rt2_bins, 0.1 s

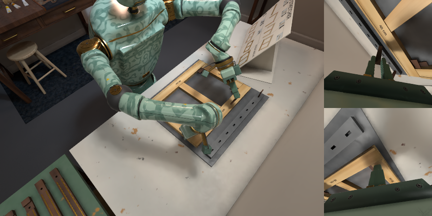R 660 -174 49, -25 10 -96, -35 -94 -1, 0. L 697 61 101, 68 -12 -73, -40 77 -50, 16. Base. Camera 835 -447 688, -44 36 -82, 70 71 -7

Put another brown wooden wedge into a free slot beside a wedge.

0 128 128 128 128 128 128 255 119 115 129 105 147 147 254 128 128 128
